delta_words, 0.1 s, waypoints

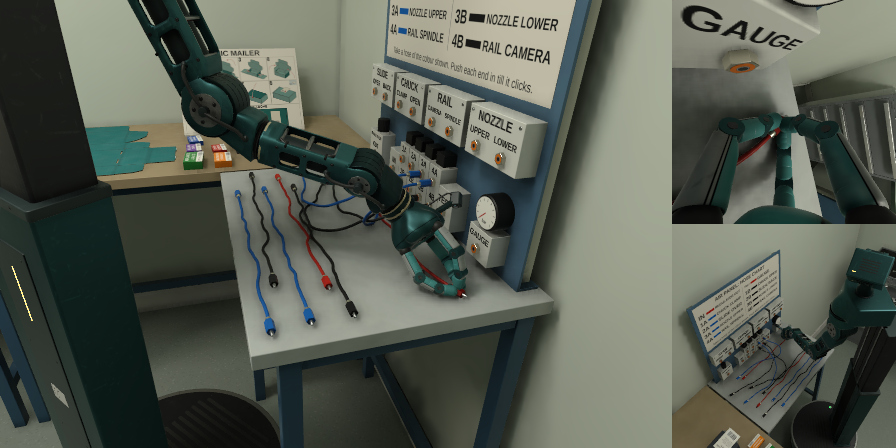R 209 424 617, 55 58 -60, -45 -40 -80, 2, tips 0 -12 151, 2 1 148, -11 6 151. Base. Camera 444, 1 46 89, 100 -2 0

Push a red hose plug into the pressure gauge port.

R down 7 tipleft 1 close 2t500512494i491495494m516491490 B500500500
